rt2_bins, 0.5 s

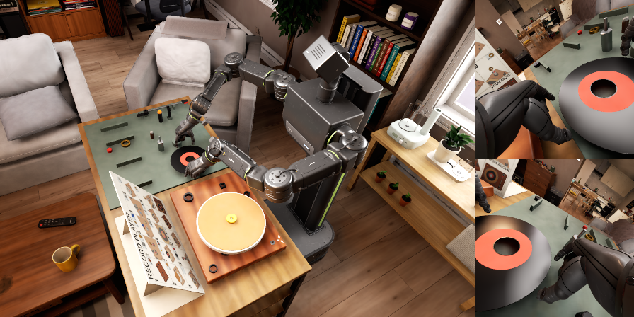R 514 -323 40, 3 20 -98, 99 -15 0, 41, tips 13 3 105, 13 75 105, 5 37 62, -9 34 55, -18 33 50. L 543 -138 41, -3 -20 -98, -99 15 0, 41, tips 13 -4 105, 13 -80 106, 5 -37 61, -8 -34 54, -18 -33 49. Base. Camera 853 689 1067, -37 -58 -73, -88 48 6

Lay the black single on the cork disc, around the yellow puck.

0 129 135 127 128 128 128 126 128 128 128 128 128 128 128 128 128 128 128 128 128 128 128 127 121 126 128 128 128 125 128 128 128 128 128 128 128 128 128 128 128 128 128 128 128 128 128 128
